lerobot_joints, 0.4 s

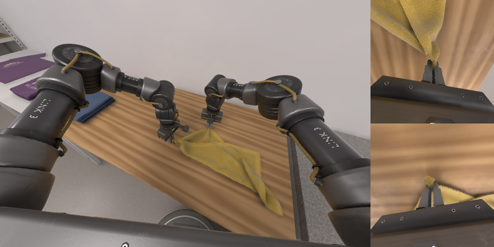R joints 90 0 -116 54 -68 15 -21, 634 -96 163, 1 0 -100, -22 -98 0, 7. L joints 100 14 -117 103 -63 4 -121, 491 115 195, 0 0 -100, -87 49 0, 3. Torso joints 716. Base. Head 5 48. Camera 129 7 738, 67 6 -74, 9 -100 0
{"right_j1.pos": 90.5, "right_j2.pos": 0.5, "right_j3.pos": -116.1, "right_j4.pos": 53.7, "right_j5.pos": -68.3, "right_j6.pos": 14.8, "right_j7.pos": -21.1, "right_grip.pos": 6, "left_j1.pos": 100.3, "left_j2.pos": 13.6, "left_j3.pos": -117.4, "left_j4.pos": 103.5, "left_j5.pos": -63.4, "left_j6.pos": 4.1, "left_j7.pos": -120.8, "left_grip.pos": 3, "t1.pos": 716.0, "forward.pos": 0.0, "left.pos": 0.0, "turn_left.pos": 0.0, "pan.pos": 5.1, "tilt.pos": 48.0}

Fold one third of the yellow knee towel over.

{"right_j1.pos": 94.0, "right_j2.pos": 1.5, "right_j3.pos": -113.2, "right_j4.pos": 56.6, "right_j5.pos": -72.5, "right_j6.pos": 15.9, "right_j7.pos": -17.3, "right_grip.pos": 7, "left_j1.pos": 103.0, "left_j2.pos": 13.4, "left_j3.pos": -115.4, "left_j4.pos": 103.8, "left_j5.pos": -65.7, "left_j6.pos": 7.5, "left_j7.pos": -116.9, "left_grip.pos": 0, "t1.pos": 716.1, "forward.pos": 0.0, "left.pos": 0.0, "turn_left.pos": 0.0, "pan.pos": 5.2, "tilt.pos": 48.0}
